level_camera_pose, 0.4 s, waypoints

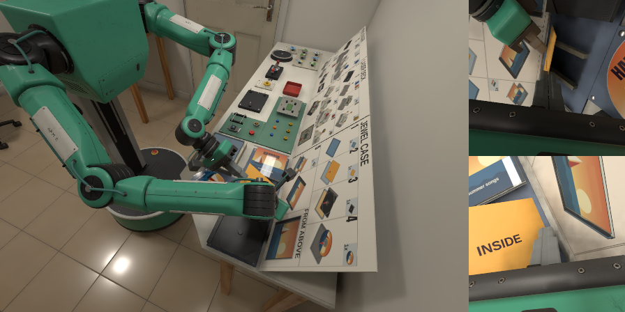R 147 577 324, 36 82 45, 78 1 -63, 0. L 50 522 379, 76 56 -33, -51 83 23, 0. Base. Camera 1426, 3 75 66, 100 -5 0
R537644331536582545578501437000 L512631345576556467449583523000 B500500500

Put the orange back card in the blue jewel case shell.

R531634326533583546581500441024 L509622350568561461448579532000
